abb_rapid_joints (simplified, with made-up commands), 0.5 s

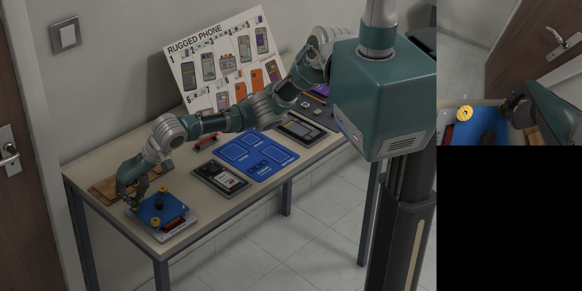R joints 13 34 -15 103 19 -72 29, 548 -262 62, 1 -1 -100, 99 -14 1, 0, tips 12 44 121, 23 52 122, 6 56 123, -10 42 58, -22 40 52. Torso joints 760. Base. Camera 742 1049 1205, -25 -76 -60, -94 33 -2
MoveAbsJ [13.3,34.4,-14.7,103.0,19.4,-72.3,28.6], v10, fine, tool0;
g_MoveTo 0.0;
Set_thumb [12.1,44.1,120.7];
Set_index [22.6,51.8,122.4];
Set_middle [5.7,55.8,123.1];
Set_ring [-9.8,41.5,57.8];
Set_little [-21.6,40.4,52.3];
Set_torso [759.6];
Set_base [0.0,0.0,0.0];

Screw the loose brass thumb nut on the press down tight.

MoveAbsJ [15.5,42.4,-17.0,99.9,42.0,-64.3,4.1], v80, fine, tool0;
g_MoveTo 36.1;
Set_thumb [15.0,21.6,124.5];
Set_index [23.5,72.5,124.9];
Set_middle [6.4,71.5,125.0];
Set_ring [-9.8,40.8,63.7];
Set_little [-21.2,39.4,57.8];
Set_base [0.0,0.1,0.1];
